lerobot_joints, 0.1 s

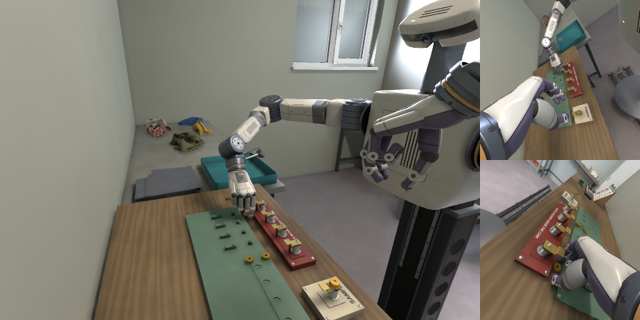R joints 88 61 -105 102 122 -51 -65, 480 -210 16, 1 4 -100, 1 100 4, 18, tips 15 24 125, 16 70 126, 6 43 74, -10 40 66, -22 39 60. L joints 71 52 -28 122 111 -99 -4, 379 180 293, 0 0 -100, -23 97 0, 25, tips 15 -27 124, 24 -67 125, 6 -67 125, -10 -40 66, -21 -39 59. Torso joints 659. Base. Camera 740 439 457, -32 -88 -35, -94 34 0
{"right_j1.pos": 88.1, "right_j2.pos": 60.9, "right_j3.pos": -105.2, "right_j4.pos": 102.1, "right_j5.pos": 122.0, "right_j6.pos": -50.9, "right_j7.pos": -65.5, "right_grip.pos": 18, "right_thumb_x.pos": 15.3, "right_thumb_y.pos": 24.0, "right_thumb_z.pos": 124.8, "right_index_x.pos": 15.6, "right_index_y.pos": 70.0, "right_index_z.pos": 125.8, "right_middle_x.pos": 5.9, "right_middle_y.pos": 43.2, "right_middle_z.pos": 74.1, "right_ring_x.pos": -10.1, "right_ring_y.pos": 40.4, "right_ring_z.pos": 65.8, "right_little_x.pos": -21.6, "right_little_y.pos": 38.9, "right_little_z.pos": 59.6, "left_j1.pos": 70.9, "left_j2.pos": 51.9, "left_j3.pos": -27.7, "left_j4.pos": 122.3, "left_j5.pos": 110.9, "left_j6.pos": -98.8, "left_j7.pos": -4.2, "left_grip.pos": 26, "left_thumb_x.pos": 15.1, "left_thumb_y.pos": -26.7, "left_thumb_z.pos": 124.0, "left_index_x.pos": 23.8, "left_index_y.pos": -66.6, "left_index_z.pos": 125.4, "left_middle_x.pos": 6.3, "left_middle_y.pos": -66.8, "left_middle_z.pos": 125.1, "left_ring_x.pos": -9.5, "left_ring_y.pos": -40.4, "left_ring_z.pos": 65.8, "left_little_x.pos": -21.5, "left_little_y.pos": -39.2, "left_little_z.pos": 59.4, "t1.pos": 659.2, "forward.pos": 0.0, "left.pos": 0.0, "turn_left.pos": 0.0}

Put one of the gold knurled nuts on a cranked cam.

{"right_j1.pos": 87.6, "right_j2.pos": 60.7, "right_j3.pos": -105.2, "right_j4.pos": 101.7, "right_j5.pos": 122.1, "right_j6.pos": -50.6, "right_j7.pos": -66.0, "right_grip.pos": 12, "right_thumb_x.pos": 14.2, "right_thumb_y.pos": 31.0, "right_thumb_z.pos": 124.9, "right_index_x.pos": 14.6, "right_index_y.pos": 64.0, "right_index_z.pos": 125.8, "right_middle_x.pos": 5.8, "right_middle_y.pos": 43.3, "right_middle_z.pos": 73.9, "right_ring_x.pos": -10.1, "right_ring_y.pos": 40.6, "right_ring_z.pos": 65.8, "right_little_x.pos": -21.5, "right_little_y.pos": 38.8, "right_little_z.pos": 59.7, "left_j1.pos": 70.9, "left_j2.pos": 51.8, "left_j3.pos": -27.8, "left_j4.pos": 122.1, "left_j5.pos": 110.8, "left_j6.pos": -98.8, "left_j7.pos": -4.2, "left_grip.pos": 26, "left_thumb_x.pos": 15.2, "left_thumb_y.pos": -26.5, "left_thumb_z.pos": 124.0, "left_index_x.pos": 24.2, "left_index_y.pos": -67.3, "left_index_z.pos": 125.3, "left_middle_x.pos": 6.3, "left_middle_y.pos": -67.3, "left_middle_z.pos": 125.0, "left_ring_x.pos": -9.5, "left_ring_y.pos": -40.5, "left_ring_z.pos": 65.3, "left_little_x.pos": -21.3, "left_little_y.pos": -39.2, "left_little_z.pos": 59.4, "t1.pos": 659.0, "forward.pos": 0.0, "left.pos": 0.0, "turn_left.pos": 0.0}
